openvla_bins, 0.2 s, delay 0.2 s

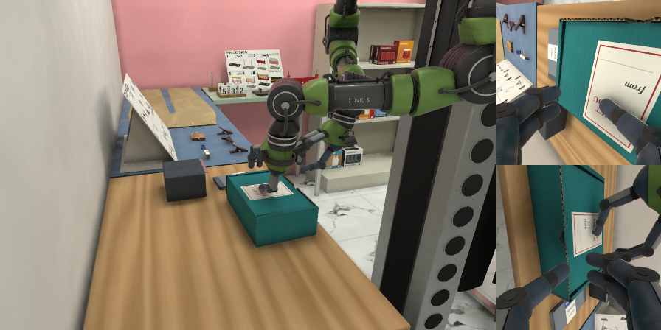R 143 -5 894, -75 66 -10, -51 -67 -54, 18, tips 0 -18 146, 12 17 147, -12 17 146. L 29 23 849, -30 40 87, 27 91 -33, 44, tips 0 33 146, 12 -28 147, -12 -28 146. Base. Camera 464, 0 -92 -39

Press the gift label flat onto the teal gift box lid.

128 128 128 128 128 128 37 128 128 128 128 128 128 128 128 128 139 127 131 128 128 128 135 128 127 128 128 128 128 128 128 128 128 128 128
